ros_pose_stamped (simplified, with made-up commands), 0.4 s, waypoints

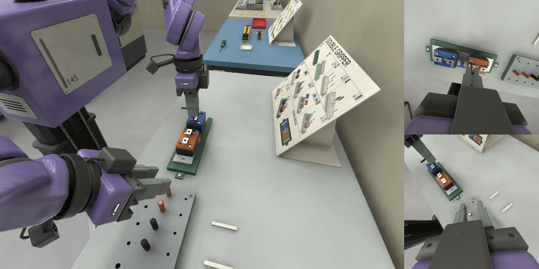R 449 -249 187, 33 63 -71, 88 -47 -1, 26. L 437 5 160, 5 0 -100, 10 -100 0, 4. Base. Camera 580 -408 471, -20 71 -68, 96 27 0
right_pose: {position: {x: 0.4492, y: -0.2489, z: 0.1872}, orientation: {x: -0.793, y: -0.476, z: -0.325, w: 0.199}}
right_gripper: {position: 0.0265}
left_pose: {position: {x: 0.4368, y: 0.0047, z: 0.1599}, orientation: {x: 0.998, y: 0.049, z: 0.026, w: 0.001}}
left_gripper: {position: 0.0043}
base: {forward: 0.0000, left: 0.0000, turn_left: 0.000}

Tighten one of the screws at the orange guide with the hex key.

right_pose: {position: {x: 0.4494, y: -0.2489, z: 0.1875}, orientation: {x: -0.793, y: -0.476, z: -0.325, w: 0.199}}
left_pose: {position: {x: 0.4357, y: 0.0044, z: 0.1567}, orientation: {x: 0.875, y: -0.484, z: 0.019, w: 0.011}}
left_gripper: {position: 0.0000}
